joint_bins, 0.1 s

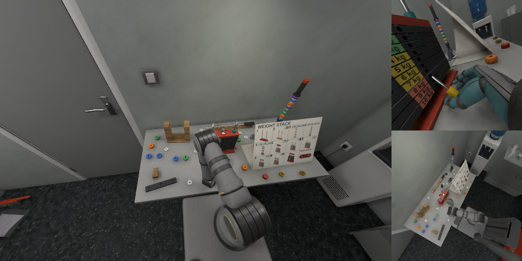R joints -17 73 -3 121 56 -77 90, 442 -74 17, 92 -8 -38, -9 -100 0, 35, tips 13 15 105, 18 63 106, 3 63 105. Torso joints 582. Base. Camera 17 150 791, 66 -8 -75, -12 -99 0

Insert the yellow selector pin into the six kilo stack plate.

128 128 128 128 128 128 128 74 128 129 128 128 127 128 128 127 128 128 128 128 128
